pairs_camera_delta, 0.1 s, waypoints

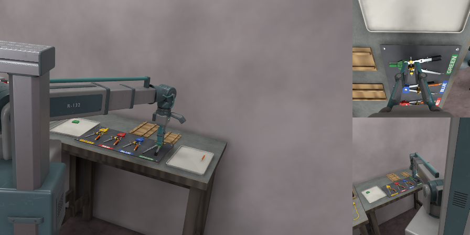R -74 106 1415, -13 94 31, -26 27 -93, 15. Base. Camera 607, 13 -94 -31

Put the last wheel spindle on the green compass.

position x=-24 y=+16 z=-18 rotation rx=-0.4 ry=+2.5 rz=+0.9 grip=-5 | base forward=+0 left=+0 turn_left=+0.0
